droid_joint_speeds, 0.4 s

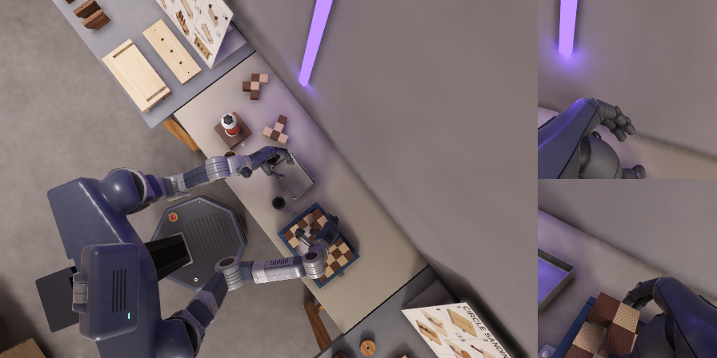R joints -24 36 34 77 8 -78 -21, 592 -97 82, -7 24 -97, 96 29 0, 62, tips 15 9 124, 24 86 126, 6 86 125, -10 43 56, -22 42 51. L joints 9 16 -14 122 5 -75 68, 531 131 262, 53 -63 -57, -77 -64 0, 39, tips 15 -20 124, 24 -74 126, 6 -73 125, -10 -40 66, -21 -39 59. Torso joints 609. Base. Camera 427 15 1457, 3 9 -100, 93 -36 0

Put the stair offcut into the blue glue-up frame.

[-0.02, -0.03, -0.01, -0.03, -0.03, 0.07, 0.01, 0.51, 0.000, 0.000, 0.000, 0.000, 0.000, 0.000, 0.000, 0.000, 0.000, 0.000, 0.000, 0.000, 0.000, 0.000, 0.000, 0.00, 0.00, 0.00, 0.00, 0.00, 0.00, 0.00, 0.59, 0.000, 0.000, 0.000, 0.000, 0.000, 0.000, 0.000, 0.000, 0.000, 0.000, 0.000, 0.000, 0.000, 0.000, 0.000, 0.000, 0.000, 0.000, 0.000]
